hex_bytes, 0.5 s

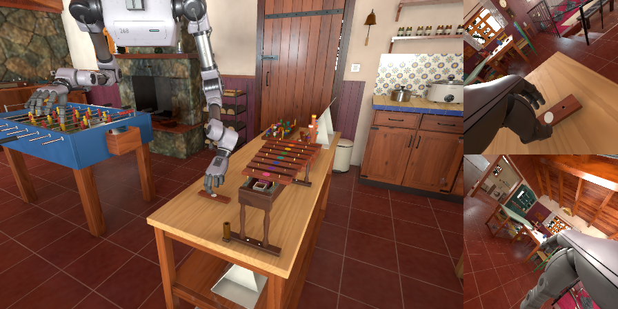R -644 205 871, -1 87 -50, 13 -49 -86, 96, tips 15 -12 123, 26 105 124, 5 106 125, -16 106 122, -40 102 103. L -80 528 913, 0 100 0, 47 0 88, 40, tips 15 -19 124, 23 -74 125, 5 -74 126, -11 -40 66, -27 -37 59. Base. Camera 574, 0 38 92, 100 1 0

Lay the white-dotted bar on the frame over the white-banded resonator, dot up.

8008008008008008000008008008008008008008008008008008008008008008008087E2960800800800955800800800800800800800800800800800800800800800800800800
